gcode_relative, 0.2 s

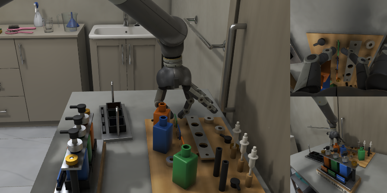R 649 373 54, 9 2 -100, 96 27 9, 13, tips 0 -19 176, 30 125 156, 0 17 178, -30 125 156. Camera 748 -539 537, -20 89 -42, 98 22 0

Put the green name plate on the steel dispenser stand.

G91 G1 X-0.1 Y0.0 Z-6.2 A0.0 B0.0 C0.0 S13.0
